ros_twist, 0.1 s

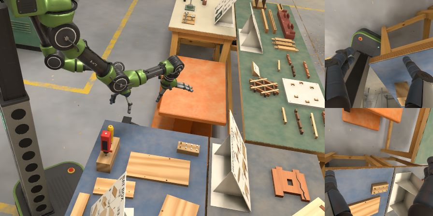R 700 -205 971, 43 -9 -90, 81 -40 42, 126, tips 0 -103 127, 12 101 130, -12 101 130. L 452 -15 844, -19 -5 -98, 38 -92 -3, 112, tips 0 65 146, 12 -64 146, -12 -64 146. Base. Camera -243 -1361 2108, 46 62 -64, 84 -53 9

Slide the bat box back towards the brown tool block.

right_twist: {linear: {x: -0.120, y: -0.163, z: -0.030}, angular: {x: 0.15, y: -0.20, z: -0.68}}
right_gripper: {position: 0.126}
right_thumb: {thumb_x: 0.000, thumb_y: 0.000, thumb_z: 0.000}
right_index: {index_x: 0.000, index_y: 0.000, index_z: 0.000}
right_middle: {middle_x: 0.000, middle_y: 0.000, middle_z: 0.000}
left_twist: {linear: {x: 0.000, y: 0.000, z: 0.000}, angular: {x: 0.00, y: 0.00, z: 0.00}}
left_gripper: {position: 0.112}
left_thumb: {thumb_x: 0.000, thumb_y: 0.000, thumb_z: 0.000}
left_index: {index_x: 0.000, index_y: 0.000, index_z: 0.000}
left_middle: {middle_x: 0.000, middle_y: 0.000, middle_z: 0.000}
cmd_vel: {linear: {x: 0.000, y: 0.000}, angular: {z: 0.00}}
